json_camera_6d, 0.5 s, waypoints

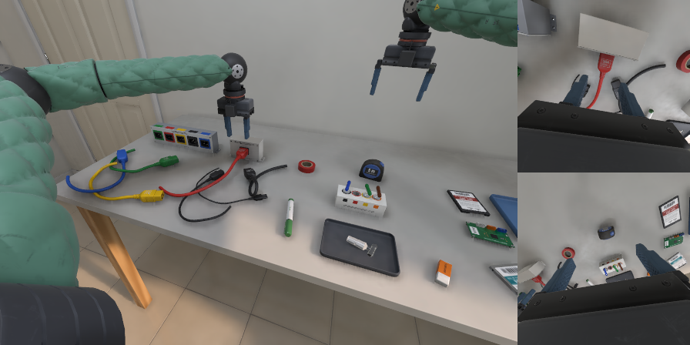R 396 -229 658, 0 83 56, 85 29 -43, 110. L -72 -135 792, 3 83 56, 94 17 -30, 56. Camera 466, 0 -83 -56
{"right": {"position": [0.396, -0.229, 0.658], "rotation": [0.523, -0.480, 0.704, 0.852, 0.292, -0.434], "gripper": 0.110}, "left": {"position": [-0.072, -0.135, 0.792], "rotation": [0.349, -0.533, 0.771, 0.937, 0.175, -0.303], "gripper": 0.056}}

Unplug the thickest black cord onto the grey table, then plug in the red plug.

{"done": true}
